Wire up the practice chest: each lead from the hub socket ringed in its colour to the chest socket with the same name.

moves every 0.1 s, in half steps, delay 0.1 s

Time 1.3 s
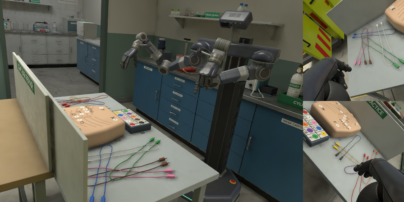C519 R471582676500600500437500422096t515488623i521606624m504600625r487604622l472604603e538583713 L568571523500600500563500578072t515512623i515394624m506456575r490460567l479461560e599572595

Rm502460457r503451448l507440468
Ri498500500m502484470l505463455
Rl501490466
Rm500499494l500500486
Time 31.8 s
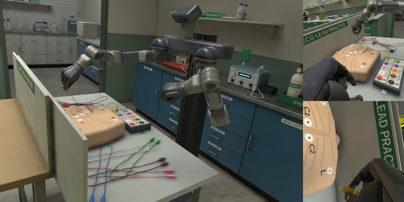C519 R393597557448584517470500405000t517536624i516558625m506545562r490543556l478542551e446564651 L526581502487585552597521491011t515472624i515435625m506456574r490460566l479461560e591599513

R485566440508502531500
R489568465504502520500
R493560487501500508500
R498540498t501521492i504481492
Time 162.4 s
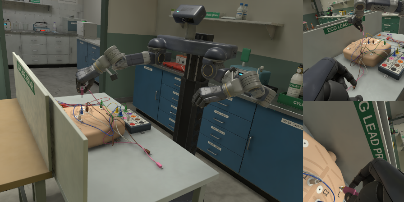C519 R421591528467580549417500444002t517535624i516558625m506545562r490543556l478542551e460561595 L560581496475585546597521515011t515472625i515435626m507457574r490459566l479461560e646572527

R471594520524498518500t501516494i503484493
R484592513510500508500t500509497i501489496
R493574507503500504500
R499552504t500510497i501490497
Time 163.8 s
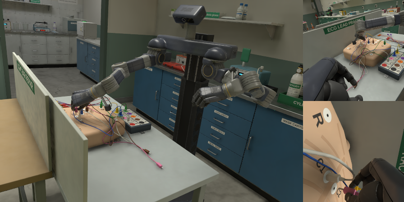C519 R416613531460571558418500443002t516535624i516558625m506545562r490543556l478542551e463573595 L560581496475585546597521515011t515472625i515435626m507457574r490459566l479461560e646572527

hold
R502504502505500495500
R504508501508500490500
R502508502505500493500
R500508502
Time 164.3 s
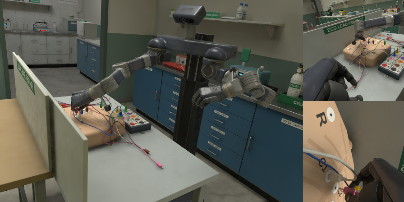C519 R417614531463570561418506443002t516535624i516558625m506545562r490543556l478542551e464572593 L560581496475585546597521515011t515472625i515435626m507457574r490459566l479461560e646572527

R501512504
R501512506
Rt500511497i502488496
hold
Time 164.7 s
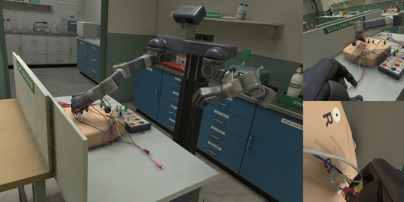C519 R417617531463570561418506443002t516535624i516558625m506545562r490543556l478542551e465573593 L559581496475585546597521515011t515472625i515435626m507457574r490459566l479461560e646572527

hold
R501506504496500503500
R501512506493500507500t500512496i502487495
R501514506494500509500t501515495i503484494m500500501
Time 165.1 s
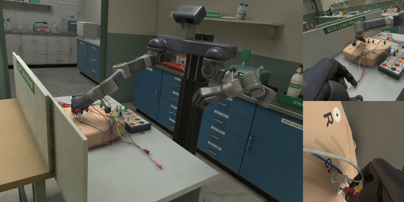C519 R417617531462571559418503443002t515535624i516558625m506545562r490543556l478542551e464575594 L560581496475585546597521515011t515472625i515435626m507457574r490459566l479461560e646572527

R503516506494500509500t502518494i503481493e497508507
R503516507494500509500t503520492i504479491
R503520507494500509500t504523491i504476490
R503522507493500507500t505525490i505473488
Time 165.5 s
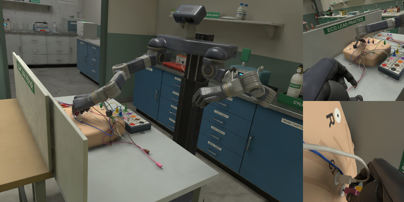C519 R417619531456570556418495443000t513536624i516558625m507545563r490543556l478542551e463576596 L560581496475585546597521515011t515472625i515435626m507457574r490459566l479461560e646572527

R503524507493500505500t505526489i505472486
R502524510495502505500i504471486
R502526510497502505500
R501518508496500503500
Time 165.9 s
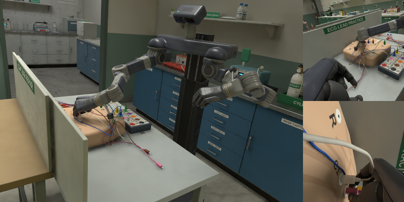C519 R417621531451570552419485444000t509538623i516559626m507545563r490543556l478542551e463578597 L560581496475585546597521515011t515472625i515435626m507457574r490459566l479461560e646572527

hold
hold
R501510506t509524490
R501502504t508516494i503479491m500500502r500499502l500499501
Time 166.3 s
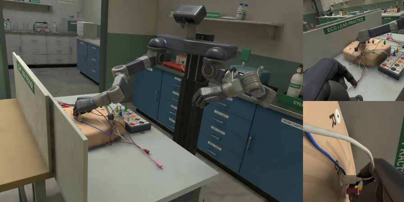C519 R418621531449569551419483444000t509538623i516559626m507545563r490543556l478542551e462579598 L560581496474585546597521515011t515472625i515435626m507457574r490459566l479461560e646572527

R501500504t507502499i501494497m500498504r500499503l500499503
R501498504t506492501i500505499m500499509r500498508l501497506
Rt506491502i499507500m500499505r500498507l501498507
Rt504491501i499507500m500500503
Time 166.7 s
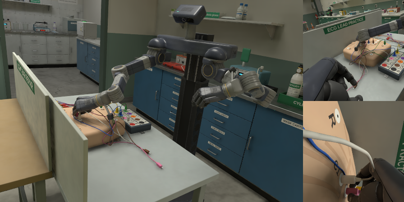C519 R417621531450570552419484444004t514533623i516561625m507543570r490541562l478539556e462579598 L559581496475585546597521515011t515472625i515435626m507457574r490459566l479461560e646572527

Rt501496501m500500502r500500502
Ri500501500r500500502
Ri500499500m500500502
Rm499500502
R500496502
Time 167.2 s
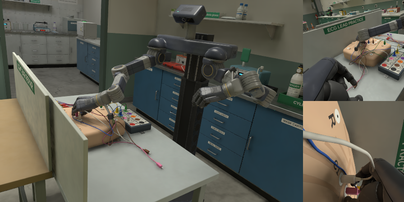C519 R418620531451570552419484444012t515528625i515566625m506543573r490540566l479539559e462578598 L560581496475585546597521515011t515472625i515435626m507457574r490459566l479461560e646572527

R507480497
R516460489
R523440483493500493500
R530434486483498485500
